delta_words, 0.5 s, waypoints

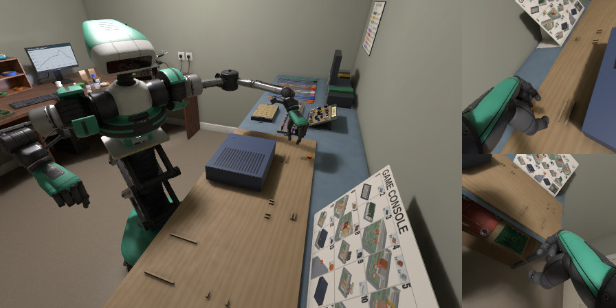R -457 488 484, 0 100 1, 91 0 -42, 21, tips 15 22 124, 15 72 125, 6 43 74, -10 40 66, -21 40 59. L 289 541 928, -9 98 -15, -51 9 86, 21, tips 14 -22 124, 15 -72 125, 7 -43 74, -10 -40 66, -22 -39 60. Base. Camera 644, -1 55 83, 100 1 0

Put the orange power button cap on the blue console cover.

R left 2 cw 1 open 1t500500500i499500500m500500499r500501498l500500500 L right 1 down 1 near 1t501501500i500499500m500500500l501499499 B500500499
